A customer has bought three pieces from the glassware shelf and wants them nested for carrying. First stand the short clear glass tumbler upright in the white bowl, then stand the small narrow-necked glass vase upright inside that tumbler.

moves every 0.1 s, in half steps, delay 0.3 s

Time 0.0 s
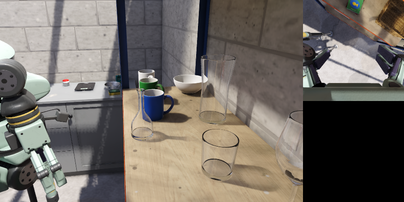C522 R439589358516599503560493420120e361580328

hold
R500494500
R500482500e500482500
R500466500e500464500
R500454500e500454500
R500448500e501452502
R500452500e501454502
R500460500e500460500
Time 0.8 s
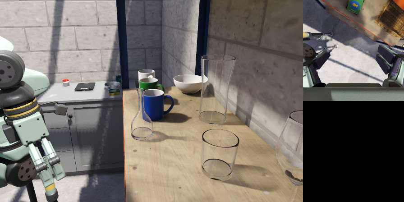C522 R439581358516599503560493420120e361573328

R500470500e498466497
Re498482497
hold
hold
hold
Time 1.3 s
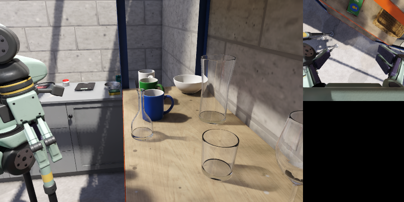C522 R439573358516599503560493420120e361564328

hold
R516494501501504497500
R533488502500510493500
R554482501499518488500
R572478502500524486500
R583478504500528483500e552482498
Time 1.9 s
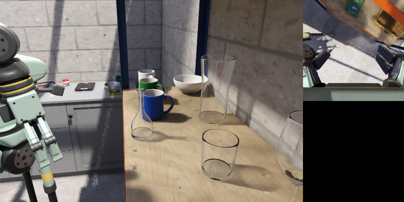C522 R443572358518598503557492418120e362562328

R593480504501530480500e558486496
R596484504502530479500e560492495
R593484504502528479500e564498494
R596486504503528476500e571508490
R597488503503528476500e578514490
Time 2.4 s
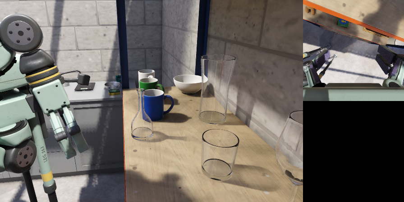C522 R465567359533594497532486406120e376556329

R596488504504528478500e578516493
R594488506506528477500e577520495
R594490506506526474500e569516501
R598490505506526474500e573522503
R598490505506524474500e578530504
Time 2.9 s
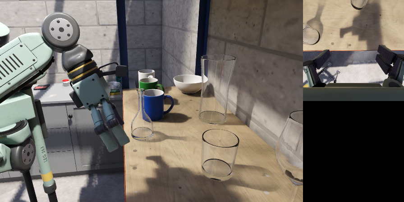C522 R489563360547588490506485401120e397559327

R597492506508522473500e572530506
R588492505506520474500e562526508
R580492503506518474500e559530508
R561494504505514479500e543526506
R540498502504508488500
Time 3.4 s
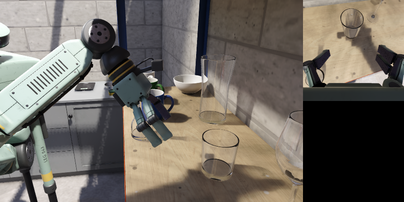C522 R515561361563576483481494402120e416565330

R520498501502504492500
hold
hold
hold
hold
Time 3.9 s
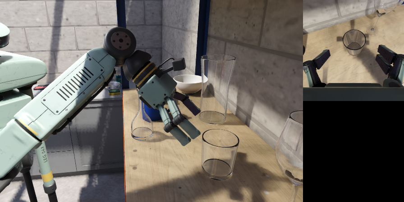C522 R527560362571568480472500404120e423569331

R509510496
R523522491
R540536487
R549542486
R547540487
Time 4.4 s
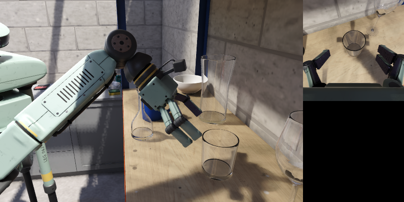C522 R529562361571568479472500404120e424570331

R539534490500500500482
R530524491
R518516495
R509508496
hold
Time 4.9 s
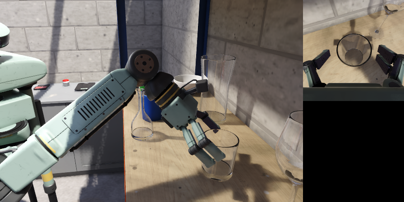C522 R540572358570568479472500404117e429575331

R500500500
R500500500500500500461
hold
hold
hold
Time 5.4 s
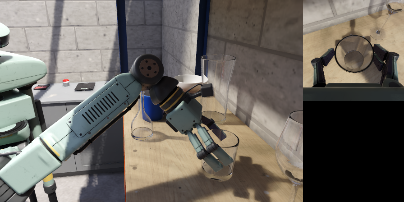C522 R542573357571568479472500404101e430575331

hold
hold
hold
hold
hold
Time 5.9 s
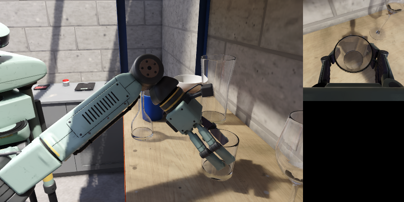C522 R542573357571568479472500404077e430575331

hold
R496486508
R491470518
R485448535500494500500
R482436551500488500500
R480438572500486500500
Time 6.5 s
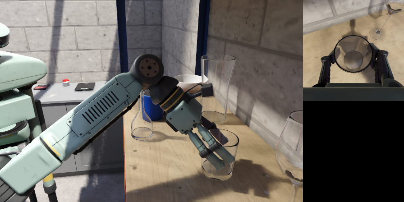C522 R541571358570568480472500404077e430573332

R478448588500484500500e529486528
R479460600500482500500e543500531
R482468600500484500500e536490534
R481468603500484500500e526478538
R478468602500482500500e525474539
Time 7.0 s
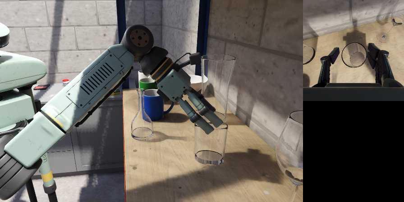C522 R536556377572568488484500401079e436568339

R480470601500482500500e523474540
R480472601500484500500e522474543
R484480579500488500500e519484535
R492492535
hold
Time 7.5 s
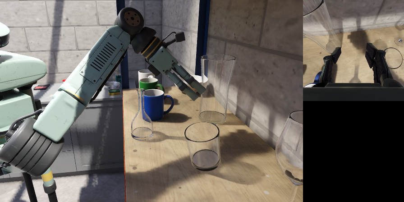C522 R530547408573568500501500400063e442561351

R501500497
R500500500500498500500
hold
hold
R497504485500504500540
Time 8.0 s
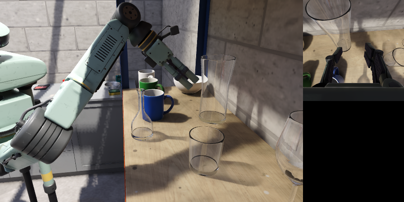C522 R529545412573568502503500400063e444560353

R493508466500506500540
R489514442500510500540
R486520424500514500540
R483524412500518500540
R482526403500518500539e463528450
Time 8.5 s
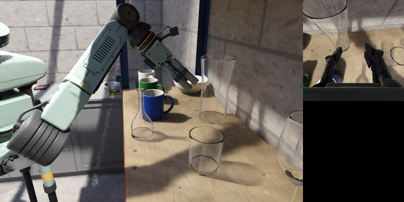C522 R528547407574568500500500400070e441562348

R482528400501518502500e461530451
R481530402501520502500e459528455
R481528409500518500500e460526460
R483524422498516501500e466522468
R489518442498512501500
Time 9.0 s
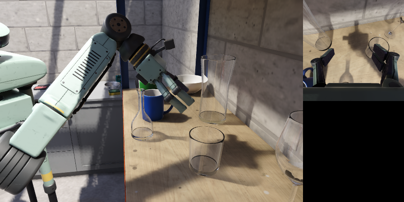C522 R523554382573568489484500401112e430569335

R495512465500508500500
R497506482
hold
hold
hold
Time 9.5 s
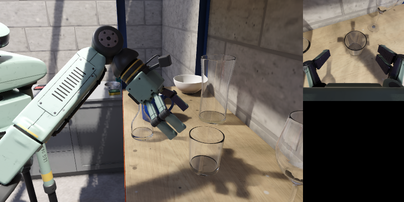C522 R520559366571568480473500404120e424573329

hold
R510510498
R524522493
R541538489
R549546486
R547542487
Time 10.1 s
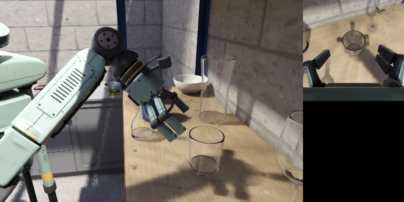C522 R521560365571568480473500404120e425574329

R539534490500500500482
R529526492
R520518494
R509510496
hold
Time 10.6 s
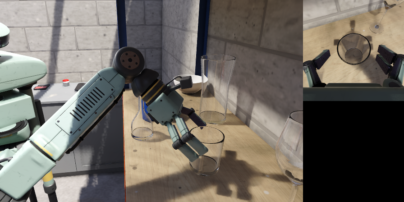C522 R533571362570568480473500404117e429579329

R500500500
R500500500500500500461
hold
hold
hold
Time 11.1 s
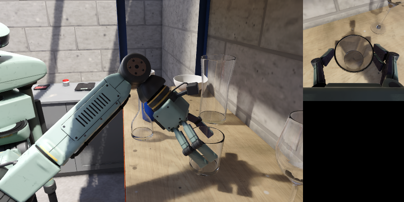C522 R535573361571568480473500404101e429580329

hold
hold
hold
hold
hold
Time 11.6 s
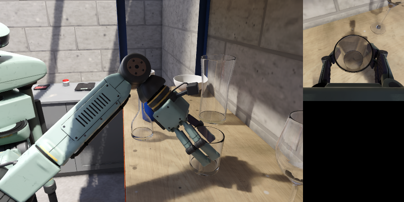C522 R535573361571568480473500404076e429580329

hold
R496486508
R491470516
R484448530
R480436545
R481438567500498500500e521458534
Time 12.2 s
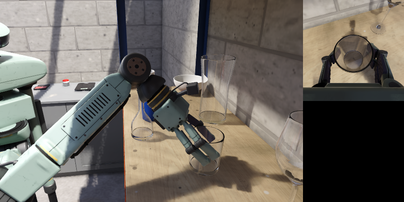C522 R534570363570568480473500404075e430578330

R483444585500496500500
R486452592500494500500
R490456594500492500500
R491460599500490500500
R492464601499490498500
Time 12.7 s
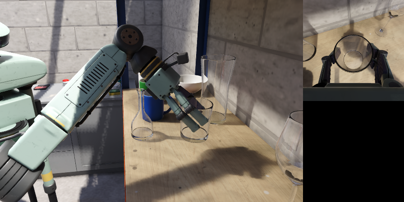C522 R529555382571568482475500403075e435566340

R492470601499492498500
R492472601500492500500e531472559
R493476602502492499500e543488562
R495480605502490499500e548496569
R500486605500490500500e537492571
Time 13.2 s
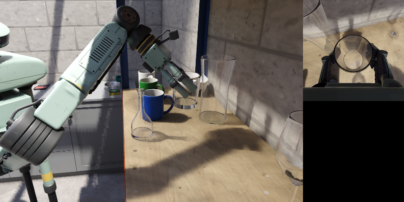C522 R527547406572568487482499402075e442556355

R504488604500492500500e527484574
R508494604501492497500e532496575
R514500605502490499500e540510582
R522508602500490500500e533508582
R526510601500492500500e525504582
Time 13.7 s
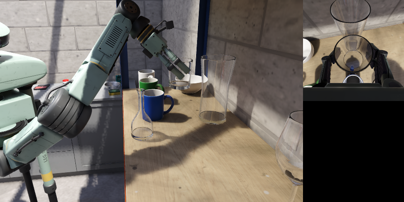C522 R527542435573568493490500400075e453554375

R529510599501492497500e528516586
R532514599501490497500e524520588
R534516598502490499500
R534514595502492499500
R536512597501492497500e499514600
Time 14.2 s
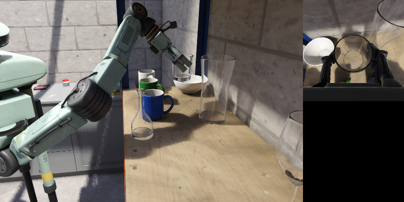C522 R534545463573568499499500400075e461558400

R537516596501492497500e495520605
R537518589500492500500e482514605
R531512576499492498500e471504595
R522506556
R517504535
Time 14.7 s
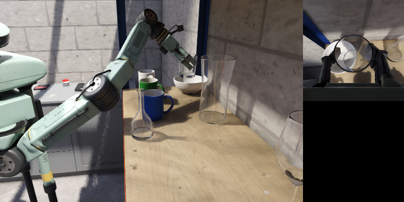C522 R545550492572569505507500400075e459560428

R510500515
hold
R501496497502500499500
hold
R500498500
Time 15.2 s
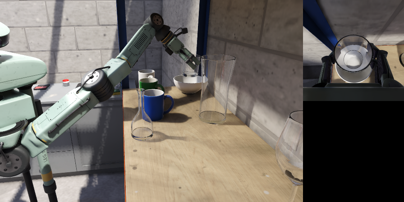C522 R548552501573568506509500400075e453560442

hold
hold
hold
hold
R500502500
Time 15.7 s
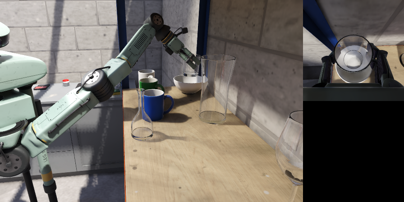C522 R549552501573568507509500400075e453560441

R501508502
R502518503501500497500
R503530501
R502544499e531518454
R496554498e531518450
R492558496e530520448
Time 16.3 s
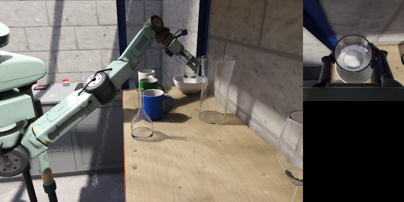C522 R549557501574567507509500400075e457563436

R492554491499500503500e524518457
R493542493e514512468
R495522496499500503500
hold
hold
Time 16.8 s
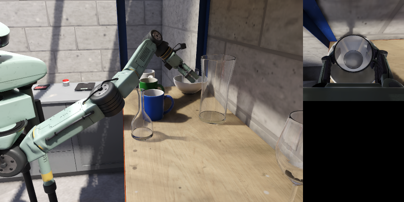C522 R548570500574567507509500400075e464568424

R500500500500500500517
hold
hold
hold
hold
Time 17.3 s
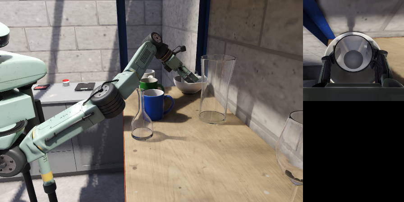C522 R547571500573568506509500400079e464568424

hold
hold
R492490498
R482476498
R466456497e493486500
R454444493e491484501
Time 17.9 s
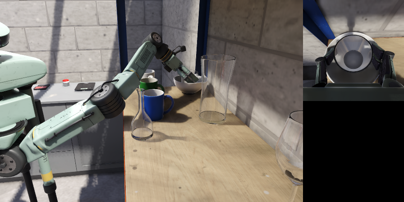C522 R547570500573568506509500400093e464568423

R442440477e494478480
R435446455499502498468
R431456436501504497500
R433470425501504497500
R439478418499504498500
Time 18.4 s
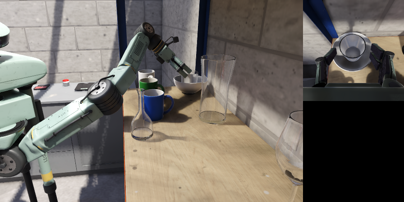C522 R533556494574567506508500400093e463562418

R442484413e497498419
R442488409499504498500e496504417
R445492409
R443492411500504500500
R443490411500504500500
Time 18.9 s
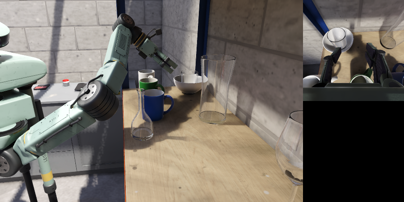C522 R518550474576565505506500400061e462560394

R445490409499504498500
R444492405499504498500e461492412
R445492407499504498500e441480404
R445492407499504498500e431480404
R447492406500504500500e426486408
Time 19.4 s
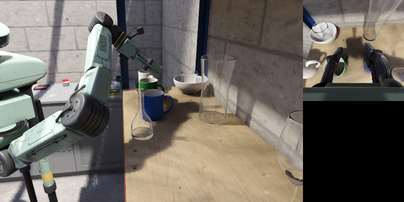C522 R502547450578562503503500400061e456560372

R451494405500504500500e421492411
R453498404499504498500e415500413
R457500403499504498500e415510420
R466502409500504500500e414516425
R475506415500504500500e425522438
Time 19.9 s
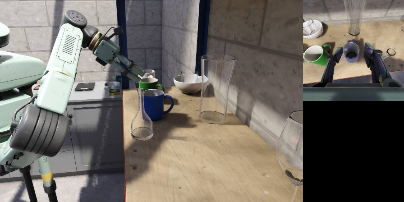C522 R488545424580560500500500400061e435558346

R482506435e439520454
R488504455e444510468
R495502479e464500483
hold
R502500499
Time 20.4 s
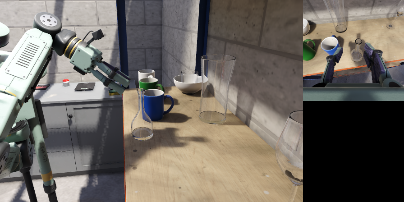C522 R480546402581559498497500400061e416563331

hold
R500500500
hold
hold
hold
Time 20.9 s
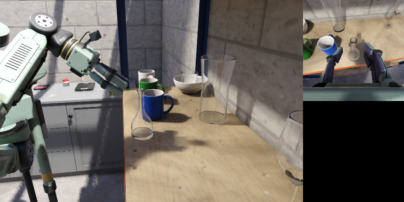C522 R480546401581559498497500400061e414562330

R512510499
R527522501
R542538500
R550544499
R549542500
R539536500501500497482
R529526499
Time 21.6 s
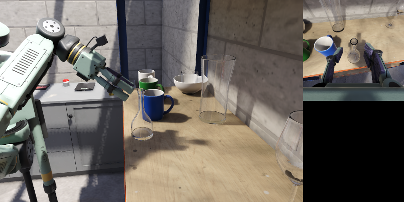C522 R486552401580559497497500400061e417566329

R522518500500500500500
R512510499
hold
hold
R500498500500500500460
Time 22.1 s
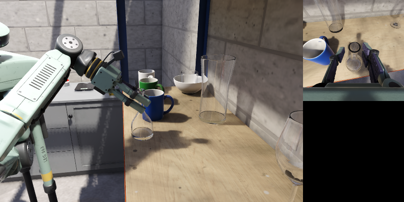C522 R495560401581559497497500400043e419569329

R501500502500500500460
R500500500500500500460
R500500500500500500463
hold
hold
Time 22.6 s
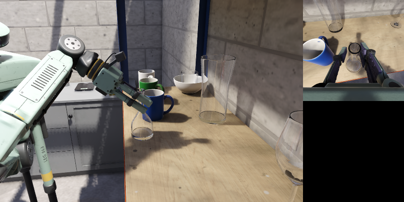C522 R496560400581559497497500400030e419569329

hold
hold
hold
hold
R497482502
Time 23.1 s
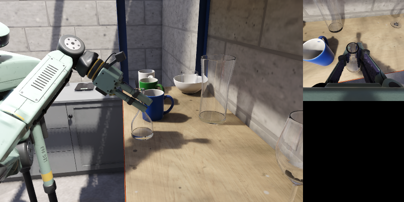C522 R496560400581559497497500400017e419569329

R496460505500498500500e508484512
R495434511500494500500e512474521
R497416517500492500500e511464526
R498406526502490499500
R502410535502490499500
R514428549501490497500
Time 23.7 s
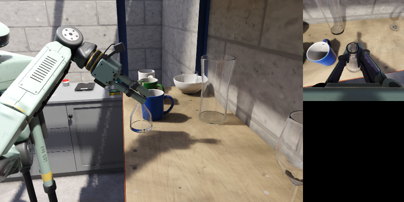C522 R495550402581559500500500400017e421563333

R526448562501490497500e535464551
R537466581501490497500e563480563
R545478593500488500500e571486570
R548488598500488500500e567492573
R549492600502488499500e568500574
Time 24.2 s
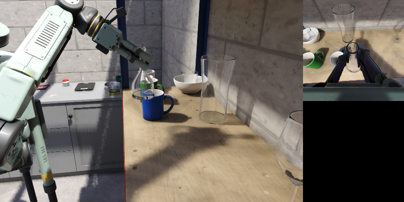C522 R499530415580559508509501400017e430552347

R551498598502488499500e564506575
R552502600502488499500e559510578
R552502600501488497500e563522588
R553502597502488499500e564532597
R554504599502486499500e557532599
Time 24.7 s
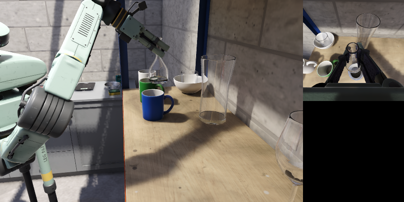C522 R512528442578560517520501402017e448551369

R554506599502488499500e542526600
R554504599502488499500e529522599
R557504597502488499500e517516598
R559506593501488497500e507512595
R558508591502488496500e501512597
